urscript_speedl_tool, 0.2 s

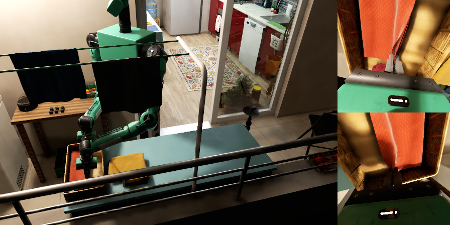R -532 1162 1239, -16 99 -4, -96 -16 -23, 4. L -472 1168 1010, -15 99 -3, 96 15 23, 5. Base. Camera 2013, 0 58 82, 100 -1 0

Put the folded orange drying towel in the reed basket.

speedl(in_tool([-0.003, -0.058, 0.044, 0.48, 0.00, 0.00]), a=5) # right
rq_move(255) # right
speedl(in_tool([0.001, 0.059, 0.042, -0.49, 0.00, 0.00]), a=5) # left
rq_move(241) # left
set_base([0.000, 0.000, 0.00])
